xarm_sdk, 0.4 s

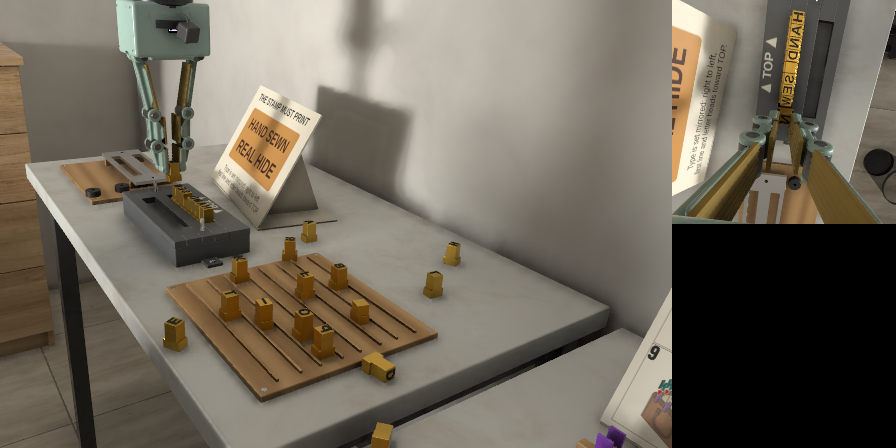R 787 426 96, 0 -1 -100, -100 0 0, 15. Camera 450 -512 369, 55 75 -36, 82 -57 6
arm.set_servo_cartesian([787.1, 425.8, 96.4, -179.9, -0.4, -89.8])
arm.set_gripper_position(73)

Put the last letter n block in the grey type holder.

arm.set_servo_cartesian([787.9, 425.3, 87.3, -179.8, -0.2, -89.9])
arm.set_gripper_position(2)
